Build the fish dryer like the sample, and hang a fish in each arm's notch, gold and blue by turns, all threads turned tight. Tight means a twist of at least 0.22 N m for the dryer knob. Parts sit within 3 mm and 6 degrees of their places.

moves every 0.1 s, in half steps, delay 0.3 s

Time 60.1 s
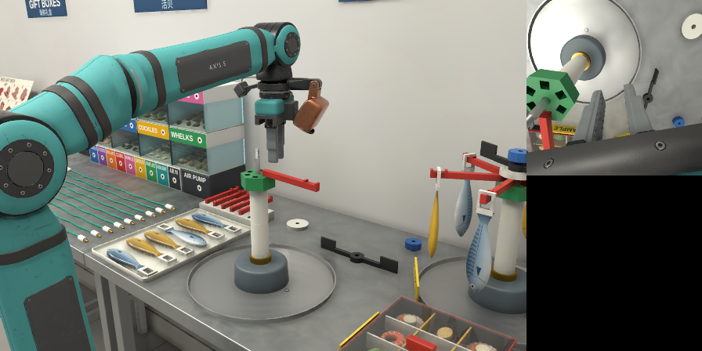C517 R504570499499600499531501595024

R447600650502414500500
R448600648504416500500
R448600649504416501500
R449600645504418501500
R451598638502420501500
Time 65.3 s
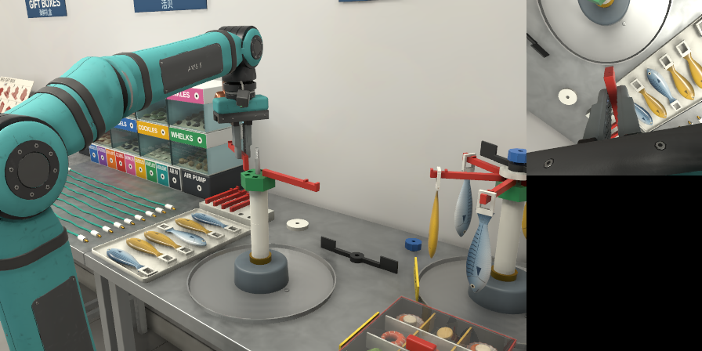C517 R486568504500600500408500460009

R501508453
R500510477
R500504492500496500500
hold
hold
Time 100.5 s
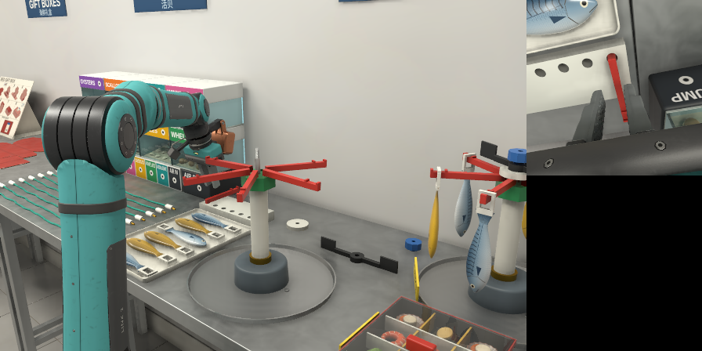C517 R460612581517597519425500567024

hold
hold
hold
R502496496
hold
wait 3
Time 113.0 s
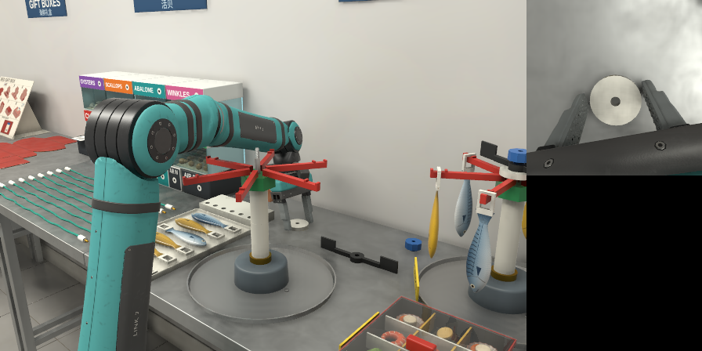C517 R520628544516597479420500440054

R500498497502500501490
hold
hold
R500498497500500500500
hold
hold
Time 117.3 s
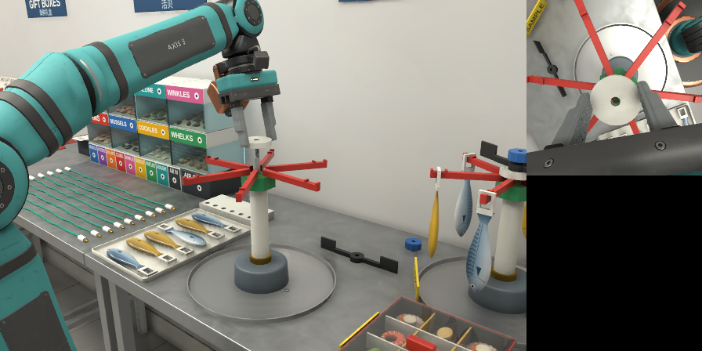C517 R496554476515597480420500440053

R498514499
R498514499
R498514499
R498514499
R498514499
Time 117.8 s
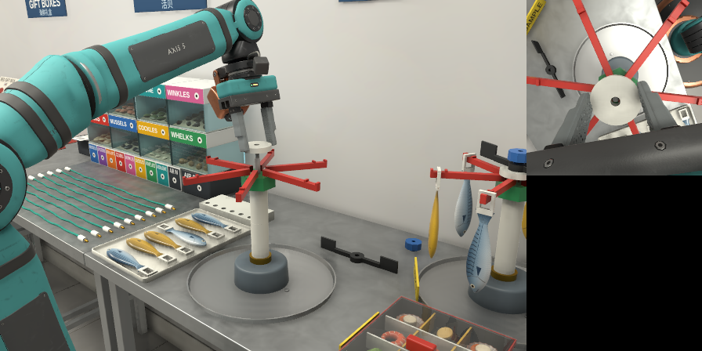C517 R496557476516597479420500440053

R498514499
R497514498
R497510498
hold
hold
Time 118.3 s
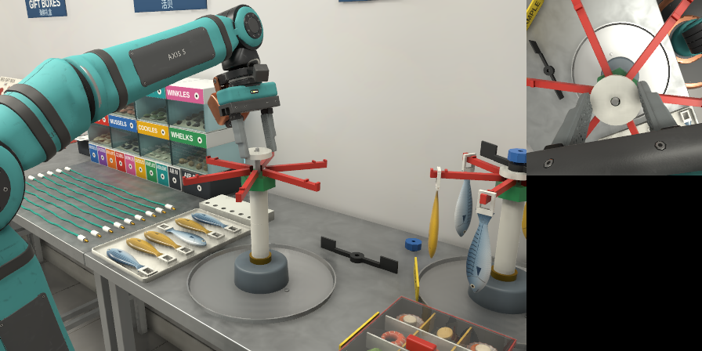C517 R496560476516596479420500440053

hold
hold
R498506499
R498514499
R498520499
R498522499
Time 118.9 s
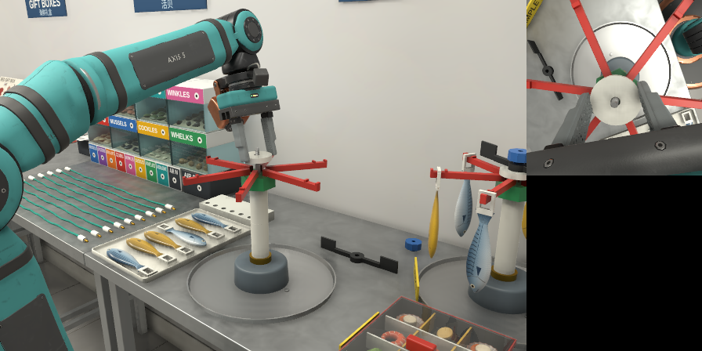C517 R496561476516596479420500440053

hold
hold
hold
hold
R498498499502500501522
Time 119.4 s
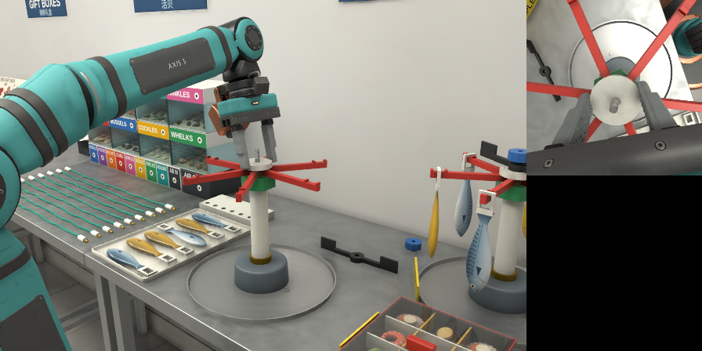C517 R496565476516596479420500440053

hold
hold
hold
R497494500
R495472506500502500500
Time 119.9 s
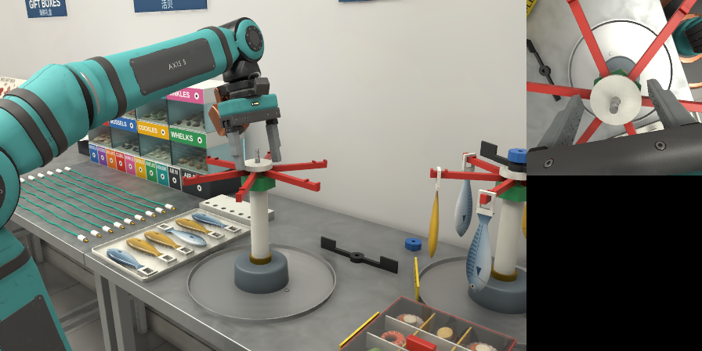C517 R496565476515597479420500440075

R497450520500508500500
R518444550503530500500
R543456580503558500500
R570482603503584502500
R586508611503600502470
R593534598504612502500
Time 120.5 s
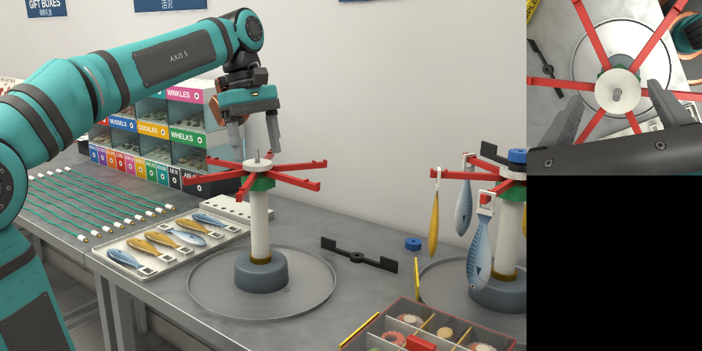C517 R496560479515597479417500444075

R594556580502618501500
R593576553502622500500
R590590532500622500500
R584604511500622500500
R579612494498620501500
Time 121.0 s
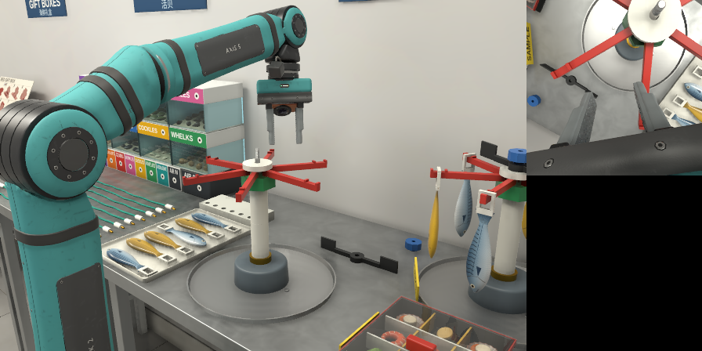C517 R511561498499597477400500505045

R578616486498620501500
R577618482498620501500
R578618482499620502500
R579618482499618502500
R578618484499614502500
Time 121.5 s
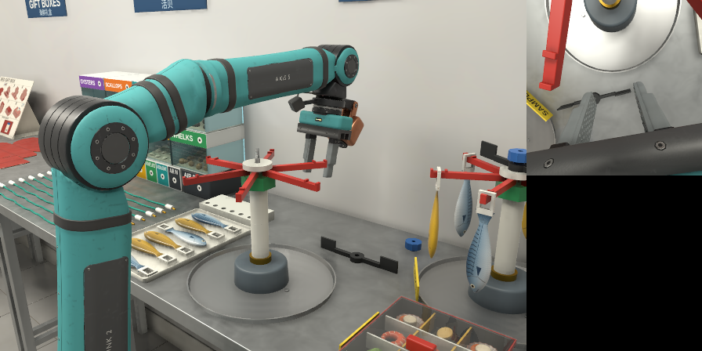C517 R528581501482597485435500576045

R573612484500606502500
R555600488500580500500
R533584491500552500500
R515554495
hold
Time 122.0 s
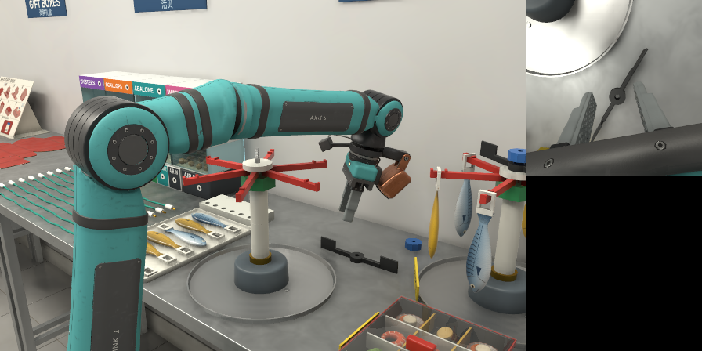C517 R543605499474597502508500600045

R501508498
hold
hold
hold
R498524501
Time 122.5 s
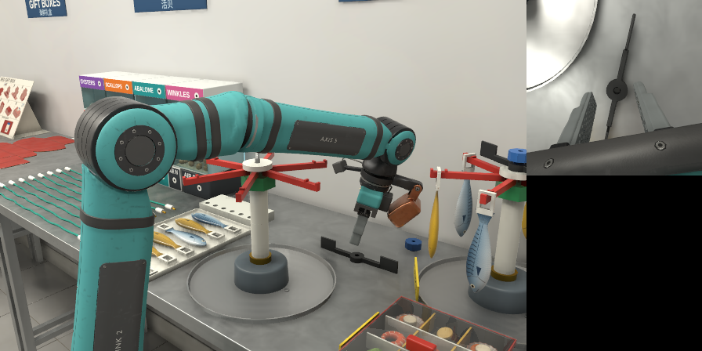C517 R548616498475597508530500595045

R496548501
R496568501
R497570499
R497550499
hold
hold
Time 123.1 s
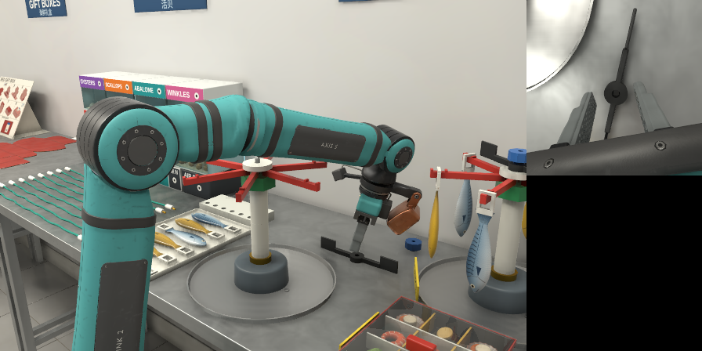C517 R547622498475597508530500595045

R499500498500500500460
R499498498500500500460
R499498498500500500460
R499498498500500500490
R497498499500500500490
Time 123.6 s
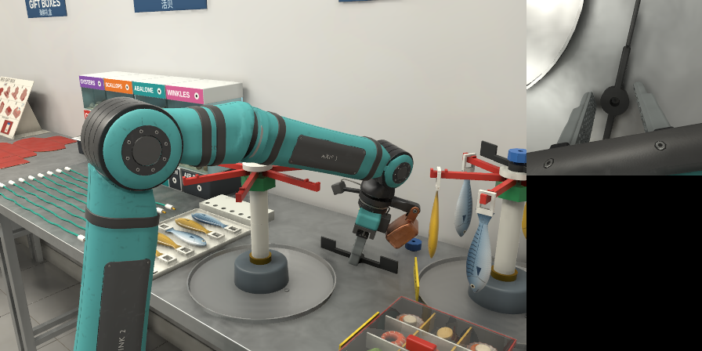C517 R547628498475597508530500595033

R497498499500500500490
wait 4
R498468501
R494436502
R486388509501502497500
R478352515
R469326520499504498500
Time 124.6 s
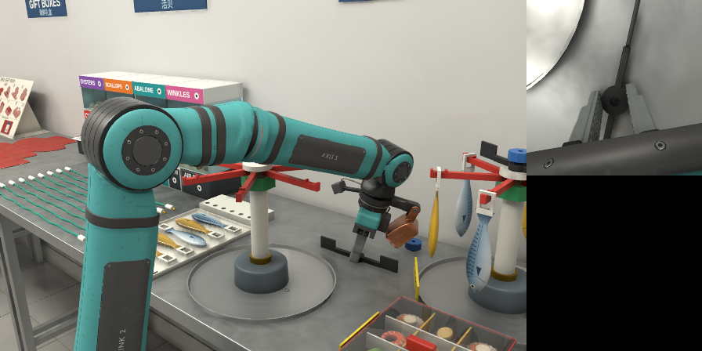C517 R547627498475596508530500595029

R464316524500504500500
R457314522
R449314519
R432318504500502500500
R416326489
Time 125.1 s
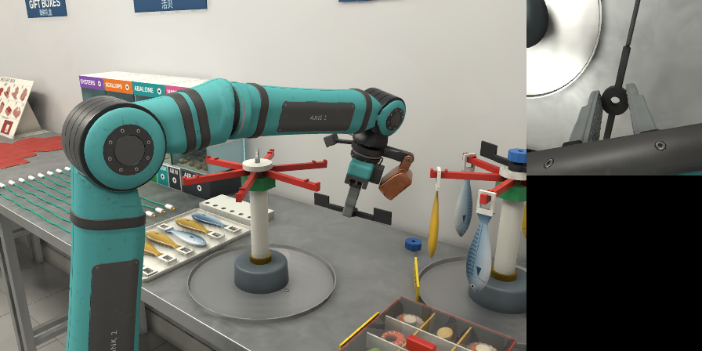C517 R543598501477597508532500595029

R393346465500500500500
R374368442501496502500
R360398420
R351422405501494502500
R349444396499494503500
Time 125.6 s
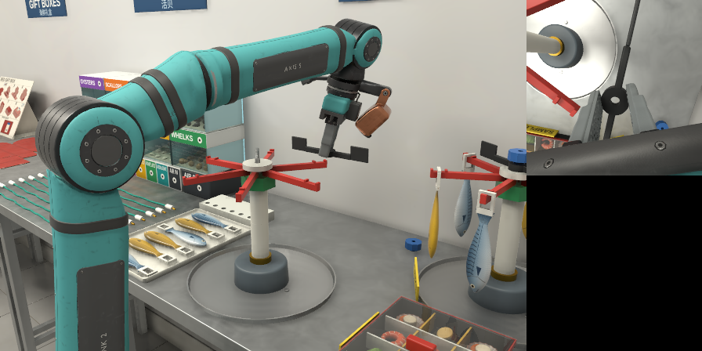C517 R528565501477597508533500594029

R357460398499494503500
R388488418499494503500
R424514444
R460522470
hold
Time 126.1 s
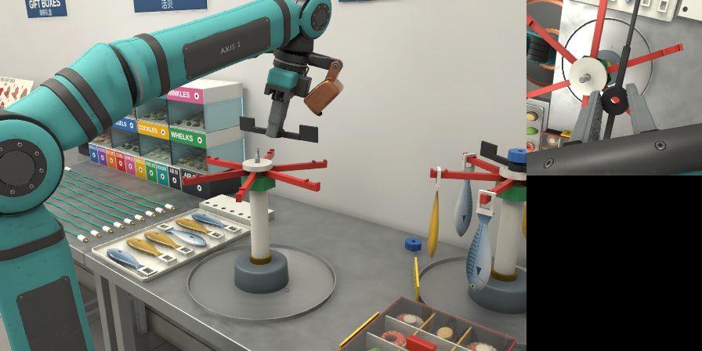C517 R500551483476597508529500596029

R492506494
hold
hold
hold
hold
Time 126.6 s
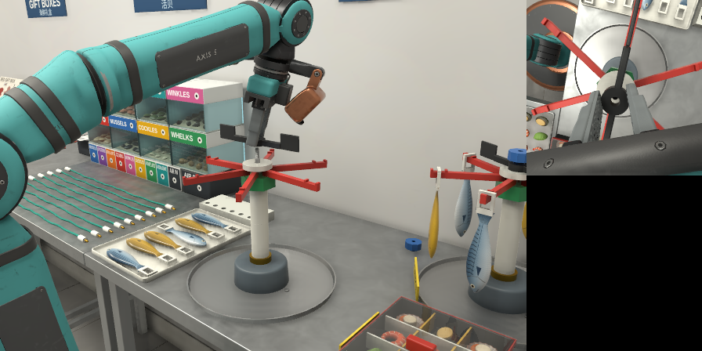C517 R493554478475597507528501596029

R498502499
R498508499
R498512499
R499514498
R499514498
R499512498
R498512499
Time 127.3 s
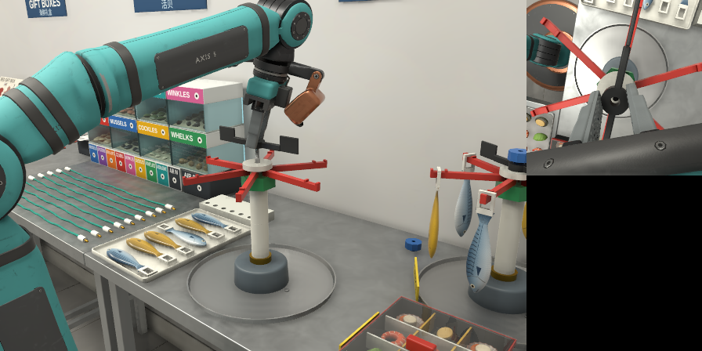C517 R493555478475597507528501596029

R498514499
R498514499
R498514499
R498514499
R498512499
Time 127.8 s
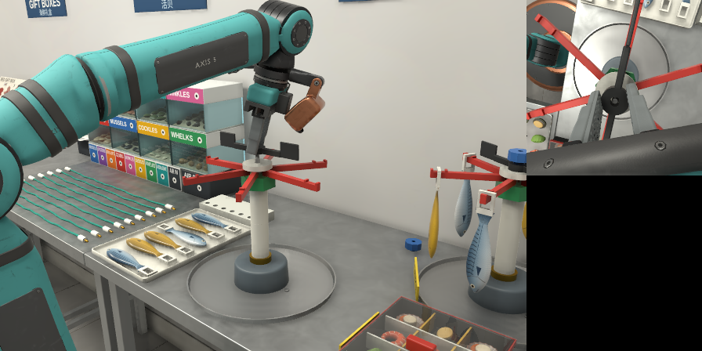C517 R493558478475597507528501596029

hold
R499504498
hold
hold
hold
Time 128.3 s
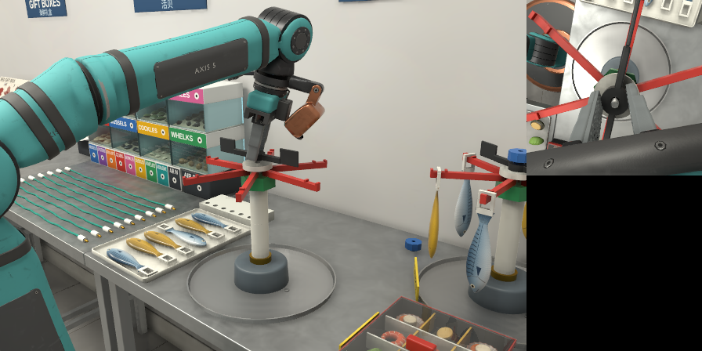C517 R493561478475597507528500596029

R498504499
R498508499
hold
hold
hold
hold
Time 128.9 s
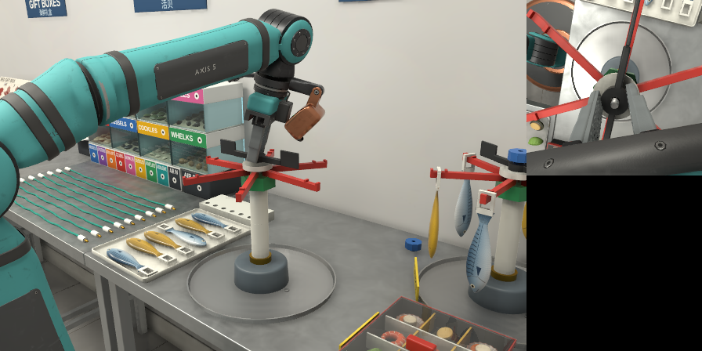C517 R493563477475597507528501596029

R498498499500500500517
hold
hold
hold
R503484497
R509456495
